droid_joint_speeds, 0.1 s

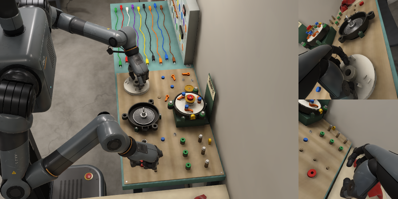R joints -15 22 -5 141 14 -85 16, 430 -280 116, 0 0 -100, 100 2 0, 16, tips 17 24 108, 26 69 109, 6 44 75, -13 40 66. L joints -5 53 -19 124 62 -59 -27, 438 210 20, 0 0 -100, -51 86 0, 27, tips 17 -17 108, 27 -76 110, 6 -44 75, -13 -41 67. Torso joints 725. Base. Camera 368 -922 1148, 7 67 -74, 99 -10 1

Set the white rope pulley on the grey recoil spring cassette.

[-0.01, 0.00, 0.00, 0.01, 0.00, 0.01, 0.00, 0.84, 0.000, 0.000, 0.000, 0.000, 0.000, 0.000, 0.000, 0.000, 0.000, 0.000, 0.000, 0.000, -0.01, 0.00, 0.00, 0.01, -0.01, 0.00, 0.01, 0.76, -0.001, -0.030, -0.005, -0.005, 0.031, -0.009, 0.000, 0.000, 0.000, 0.000, 0.000, 0.000, 0.001, 0.000, 0.000, 0.00]
